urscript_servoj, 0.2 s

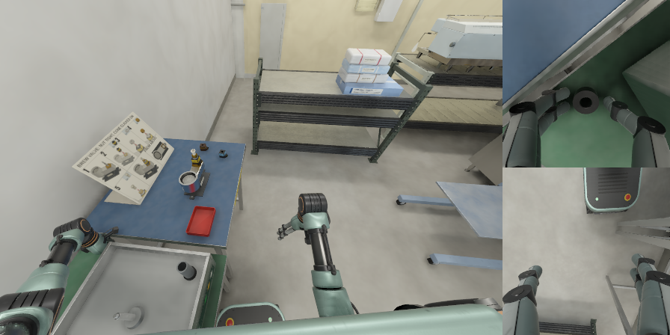R joints -3 -5 109 -6 -106 -92, 395 -213 890, 0 0 -100, 0 100 0, 126, tips 0 -75 146, 12 74 147, -12 74 147. L joints 16 38 44 40 -69 12, 410 590 778, 0 0 -100, -76 -65 0, 49, tips 0 34 145, 12 -32 146, -12 -32 147. Torso joints 835. Base. Camera 132 -4 1596, 67 -5 -74, -7 -100 0
servoj([-0.0533, -0.0960, 1.9107, -0.1001, -1.8560, -1.6041]) # right
rq_move(0) # right
set_thumb([0.000, -0.075, 0.146]) # right
set_index([0.012, 0.074, 0.147]) # right
set_middle([-0.012, 0.074, 0.147]) # right
servoj([0.2709, 0.6652, 0.7655, 0.6915, -1.1998, 0.2058]) # left
rq_move(156) # left
set_thumb([0.000, 0.034, 0.145]) # left
set_index([0.012, -0.032, 0.146]) # left
set_middle([-0.012, -0.032, 0.147]) # left
set_torso([0.835])
set_base([0.000, 0.000, 0.0000])

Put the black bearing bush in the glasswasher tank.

servoj([0.2708, 0.6646, 0.7653, 0.6917, -1.1990, 0.2058]) # left
rq_move(190) # left
set_thumb([0.000, 0.022, 0.145]) # left
set_index([0.012, -0.020, 0.147]) # left
set_middle([-0.012, -0.020, 0.147]) # left
set_base([0.000, 0.000, 0.0001])
